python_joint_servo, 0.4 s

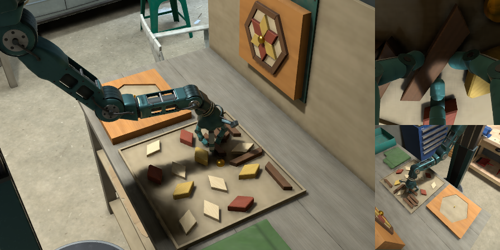R joints 14 29 60 12 -50 161, 595 -108 32, 0 0 -100, -100 -1 0, 31, tips 0 -26 152, 20 11 152, -20 11 152. Torso joints 769. Base. Camera -34 -1170 1098, 35 70 -62, 87 -49 -6
arm.servo_j([0.238, 0.506, 1.046, 0.205, -0.879, 2.814])
arm.gripper.move(0.031)
arm.move_thumb(0.000, -0.026, 0.152)
arm.move_index(0.020, 0.011, 0.152)
arm.move_middle(-0.020, 0.011, 0.152)
torso.move(0.769)
base.move(0.000, 0.000, 0.000)

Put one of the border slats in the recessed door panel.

arm.servo_j([0.228, 0.489, 1.189, 0.186, -1.002, 2.846])
arm.gripper.move(0.012)
arm.move_thumb(0.000, -0.019, 0.150)
arm.move_index(0.012, 0.007, 0.149)
arm.move_middle(-0.012, 0.007, 0.149)
